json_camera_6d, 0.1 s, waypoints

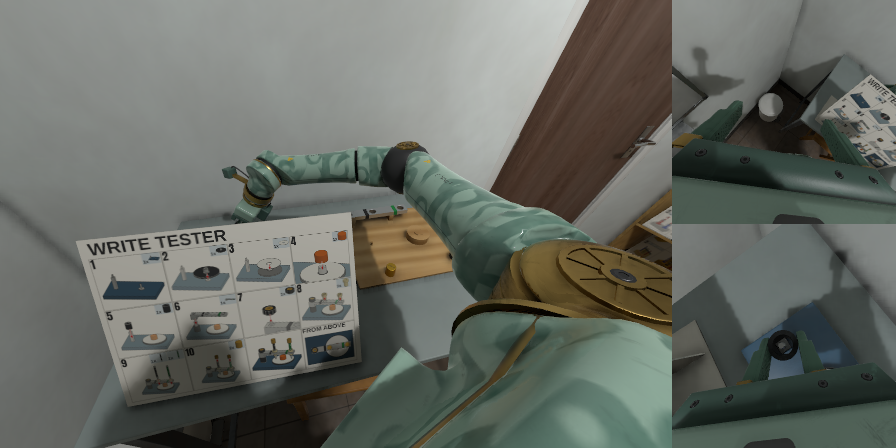R -260 7 621, -53 58 61, 17 -64 75, 35. L -464 174 -59, -39 19 90, 78 -44 44, 110. Base. Head -43 41. Camera 502, 0 -76 -65
{"right": {"position": [-0.260, 0.007, 0.621], "rotation": [-0.829, -0.503, -0.244, 0.165, -0.638, 0.752], "gripper": 0.035}, "left": {"position": [-0.464, 0.174, -0.059], "rotation": [-0.481, -0.876, -0.022, 0.783, -0.442, 0.437], "gripper": 0.110}, "base": [0.000, 0.000, 0.000], "head": [-0.746, 0.709]}

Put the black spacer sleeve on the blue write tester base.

{"right": {"position": [-0.260, 0.034, 0.644], "rotation": [-0.834, -0.496, -0.240, 0.165, -0.640, 0.751], "gripper": 0.030}, "left": {"position": [-0.464, 0.173, -0.059], "rotation": [-0.481, -0.876, -0.022, 0.783, -0.441, 0.438], "gripper": 0.110}, "base": [0.000, 0.000, 0.001], "head": [-0.738, 0.710]}
